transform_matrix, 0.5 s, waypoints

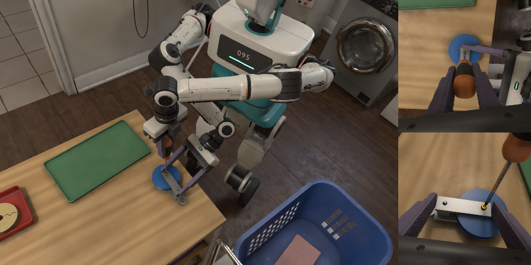R 529 12 44, 75 -25 -62, -31 -95 0, 99. L 524 -25 191, 1 2 -100, -99 11 0, 29. Base. Camera 945 313 999, -53 -29 -79, -58 81 9
right matrix: 0.586 -0.313 0.748 0.529 -0.192 -0.950 -0.247 0.012 0.787 0.001 -0.616 0.044; gripper: 0.099
left matrix: -0.108 -0.994 0.005 0.524 -0.994 0.108 0.016 -0.025 -0.016 -0.003 -1.000 0.191; gripper: 0.029
base: 0.000 0.000 0.000

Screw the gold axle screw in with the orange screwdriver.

right matrix: 0.587 -0.312 0.747 0.530 -0.191 -0.950 -0.247 0.012 0.787 0.002 -0.617 0.043; gripper: 0.089
left matrix: -0.114 -0.994 0.005 0.524 -0.993 0.114 0.016 -0.024 -0.016 -0.003 -1.000 0.183; gripper: 0.000
base: 0.001 0.000 0.000
